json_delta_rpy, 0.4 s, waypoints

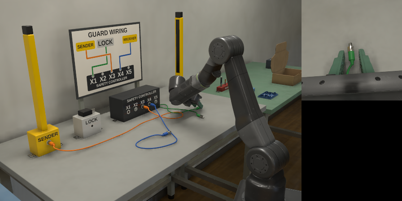R 445 -399 24, -25 -71 -66, -94 34 0, 29. Base. Camera 4 1111 569, 41 -86 -31, -91 -42 -3

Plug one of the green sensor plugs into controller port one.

{"arm": {"position": {"x": -1.4, "y": -2.4, "z": -7.0}, "rotation": {"roll": -0.4, "pitch": 0.1, "yaw": 0.0}}, "base": {"forward": -0.2, "left": 0.1, "turn_left": 0.0}}
